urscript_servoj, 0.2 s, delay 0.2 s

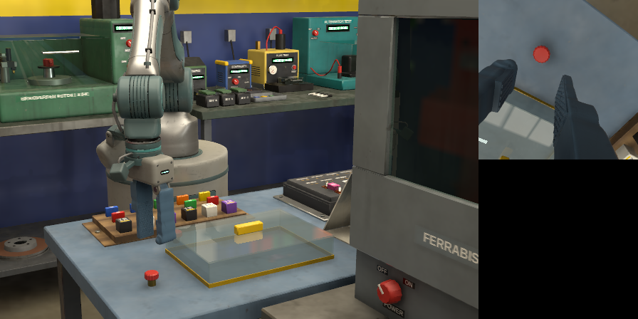R joints 28 43 84 0 54 -133, 588 -292 88, -2 1 -100, -97 -26 1, 46. Torso joints 222. Base. Camera 1660 -699 499, -85 48 -24, 49 87 0
servoj([0.4831, 0.7546, 1.4613, 0.0023, 0.9402, -2.3147])
rq_move(126)
set_torso([0.222])
set_base([0.000, 0.000, 0.0000])

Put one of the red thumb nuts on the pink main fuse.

servoj([0.5058, 0.8319, 1.4258, 0.0065, 0.8859, -2.2798])
